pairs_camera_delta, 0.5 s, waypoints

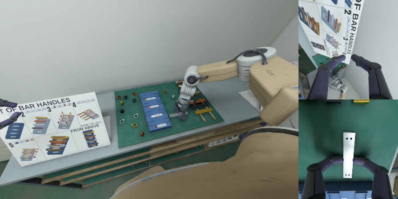R 192 100 715, -1 66 75, 20 74 -65, 20, tips 0 -19 131, 0 18 131. L -439 35 348, 22 -10 97, -33 -94 -2, 14, tips 0 16 146, 0 -15 147. Base. Head -26 49. Camera 1416, 0 -66 -75

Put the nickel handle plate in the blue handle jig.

R: position x=+0 y=-4 z=-6 grip=-17 thumb thumb_x=+0 thumb_y=+3 thumb_z=-2 index index_x=+0 index_y=-7 index_z=-3 | L: rotation rx=+0.0 ry=+0.1 rz=-0.1 grip=-1 thumb thumb_x=+0 thumb_y=+0 thumb_z=+0 index index_x=+0 index_y=+0 index_z=+0 | base forward=+0 left=+0 turn_left=+0.0
